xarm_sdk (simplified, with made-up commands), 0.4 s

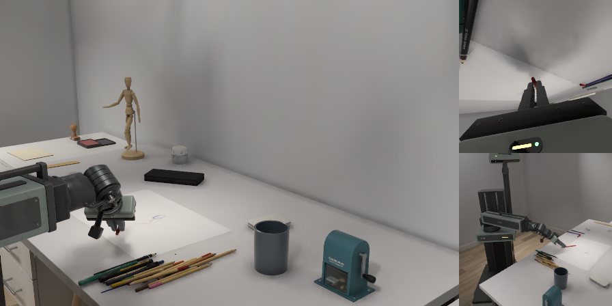R 329 627 45, -11 73 -67, -99 -14 1, 8. Camera 733 -597 576, -9 96 -26, 100 10 0
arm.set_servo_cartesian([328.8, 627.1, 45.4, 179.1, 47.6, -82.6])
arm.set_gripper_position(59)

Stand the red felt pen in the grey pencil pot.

arm.set_servo_cartesian([329.1, 626.5, 93.9, 179.3, 47.4, -82.5])
arm.set_gripper_position(0)
